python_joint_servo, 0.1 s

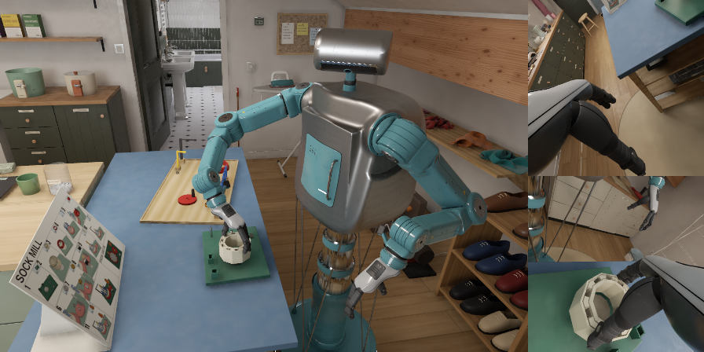R joints 75 19 -97 76 111 -57 -68, 417 -14 90, -3 -2 -100, -39 92 -1, 96, tips 15 -10 124, 21 102 125, 4 101 126. L joints -45 14 34 144 38 -73 -4, 191 365 90, -14 -3 -99, -99 -5 14, 96, tips 15 12 123, 21 -106 124, 4 -106 125. Torso joints 393. Base. Camera 725 846 794, -38 -81 -45, -91 42 1
right.servo_j([1.302, 0.338, -1.687, 1.320, 1.943, -0.992, -1.195])
right.gripper.move(0.096)
right.move_thumb(0.015, -0.010, 0.124)
right.move_index(0.021, 0.102, 0.125)
right.move_middle(0.004, 0.101, 0.126)
left.servo_j([-0.788, 0.245, 0.597, 2.508, 0.667, -1.270, -0.076])
left.gripper.move(0.096)
left.move_thumb(0.015, 0.012, 0.123)
left.move_index(0.021, -0.106, 0.124)
left.move_middle(0.004, -0.106, 0.125)
torso.move(0.393)
base.move(0.000, 0.000, 0.000)

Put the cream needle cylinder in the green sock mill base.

right.servo_j([1.295, 0.325, -1.683, 1.293, 1.954, -1.005, -1.197])
right.gripper.move(0.081)
right.move_thumb(0.016, 0.021, 0.128)
right.move_index(0.019, 0.085, 0.128)
right.move_middle(0.004, 0.087, 0.126)
